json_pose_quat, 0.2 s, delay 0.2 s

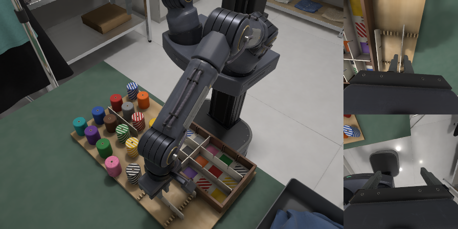R 281 -300 261, 0 0 -100, 0 -100 0, 110. L 621 348 79, 0 -1 -100, 100 9 0, 15. Base. Camera 806 611 780, -43 -49 -76, -75 66 -1
{"right": {"position": [0.281, -0.300, 0.261], "rotation": [0.000, 1.000, 0.000, -0.001], "gripper": 0.110}, "left": {"position": [0.621, 0.348, 0.079], "rotation": [0.001, 0.676, 0.737, -0.003], "gripper": 0.015}, "base": [0.000, 0.000, 0.000]}

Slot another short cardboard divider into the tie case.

{"right": {"position": [0.281, -0.301, 0.261], "rotation": [0.000, 1.000, 0.000, 0.000]}, "left": {"position": [0.622, 0.349, 0.076], "rotation": [0.000, 0.674, 0.739, 0.001]}}
